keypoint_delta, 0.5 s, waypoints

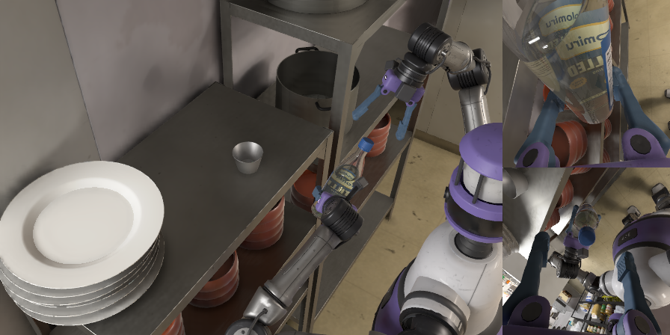R 292 795 939, -40 89 -21, 91 37 -18, 100. L 199 1003 894, 4 59 81, 89 34 -29, 63. Camera 2258, 0 71 71, 100 0 0

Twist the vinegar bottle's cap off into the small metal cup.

R484541490540515491460483507 L500499499492495504509502498
